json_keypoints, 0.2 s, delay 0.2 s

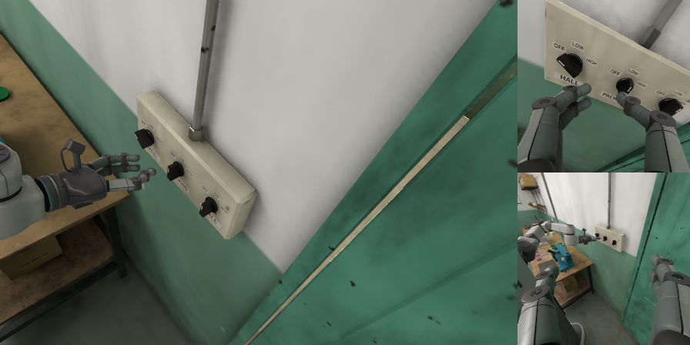R 487 -116 1494, 4 97 -24, 100 -3 3, 126, tips 0 -75 146, 12 74 147, -12 74 147. L 451 511 1277, 76 60 -24, 64 -68 35, 35, tips 0 27 146, 12 -26 147, -12 -26 147. Camera 521 85 1798, 26 62 -74, 96 -11 24
{"right": {"points": [482.5, -232.3, 1523.7, 413.7, -113.9, 1492.1, 559.7, -118.1, 1496.7], "thumb": [0.0, -74.9, 145.6], "index": [11.5, 73.6, 146.7], "middle": [-11.5, 73.6, 146.7]}, "left": {"points": [359.0, 439.5, 1306.3, 468.3, 492.6, 1286.8, 432.8, 530.0, 1267.5], "thumb": [0.0, 26.5, 145.7], "index": [11.5, -25.6, 146.5], "middle": [-11.5, -25.7, 146.5]}}

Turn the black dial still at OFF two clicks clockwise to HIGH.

{"right": {"points": [482.6, -232.4, 1523.5, 413.9, -114.0, 1491.9, 559.9, -118.2, 1496.6]}, "left": {"points": [340.9, 463.0, 1306.1, 449.0, 520.6, 1293.6, 415.5, 549.5, 1260.1], "thumb": [0.0, 26.7, 145.7], "index": [11.5, -25.8, 146.5], "middle": [-11.5, -26.3, 146.5]}}
